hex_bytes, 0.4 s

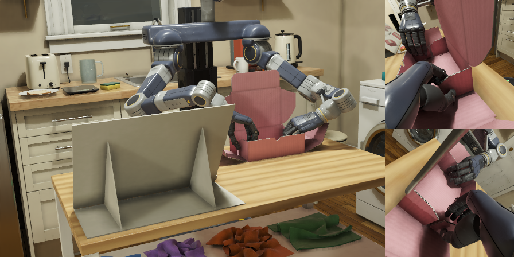R 154 444 1584, 15 99 -7, 92 -11 37, 25, tips 15 27 124, 21 66 126, 4 67 125, -12 67 122, -28 70 109. L 344 467 1702, -34 87 36, 92 22 33, 0, tips 18 -48 121, 22 -61 123, 5 -60 122, -12 -93 121, -27 -97 106. Base. Camera 494, -1 23 97, 100 5 0

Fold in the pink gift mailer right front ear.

89B6DA49B70B98289CBC88008008008008008008008008008008008008008008008197F97D980285F804FFF800800800800800800800800800800800800800800800800800800
